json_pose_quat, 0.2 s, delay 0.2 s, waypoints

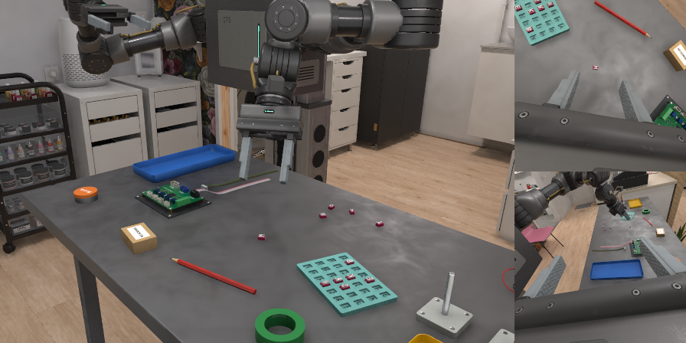R 469 -48 320, -13 97 -22, 99 14 2, 110. L 535 524 100, 48 32 -82, 54 -84 -1, 60. Camera 1036 1055 383, -63 -69 -36, -74 68 0
{"right": {"position": [0.469, -0.048, 0.320], "rotation": [0.465, -0.509, -0.594, -0.415], "gripper": 0.110}, "left": {"position": [0.535, 0.524, 0.100], "rotation": [0.090, -0.917, -0.265, -0.286], "gripper": 0.060}}

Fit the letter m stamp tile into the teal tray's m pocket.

{"right": {"position": [0.468, -0.048, 0.320], "rotation": [0.465, -0.508, -0.594, -0.415]}, "left": {"position": [0.532, 0.523, 0.084], "rotation": [0.090, -0.911, -0.308, -0.260]}}
